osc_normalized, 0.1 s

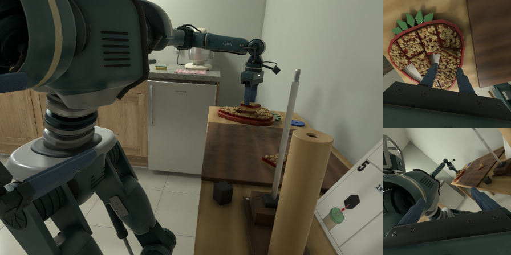R 181 -292 221, 17 98 0, 79 -14 -60, 110. L 377 513 85, 0 0 -100, -37 -93 0, 45. Base. Camera 397 -499 314, -23 91 -34, 96 26 5

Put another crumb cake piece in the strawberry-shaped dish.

[0.000, 0.000, 0.000, 0.000, 0.000, 0.000, -1.00, -0.008, 0.023, -0.004, 0.002, 0.012, 0.102, 0.26, 0.000, 0.000, 0.000]
